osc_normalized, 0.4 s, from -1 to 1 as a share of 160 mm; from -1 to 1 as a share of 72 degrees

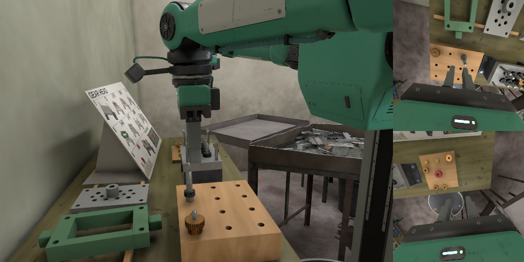R 420 -289 1048, 1 1 -100, 0 -100 -1, 36. L 551 213 989, -1 -1 -100, -6 -100 1, 19. Camera 617 655 1141, -15 -96 -24, -99 17 -4

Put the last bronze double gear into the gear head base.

[-0.001, 0.003, 0.001, 0.000, 0.000, 0.000, 0.35, 0.088, 0.432, -0.213, 0.000, 0.000, 0.000, 0.65]
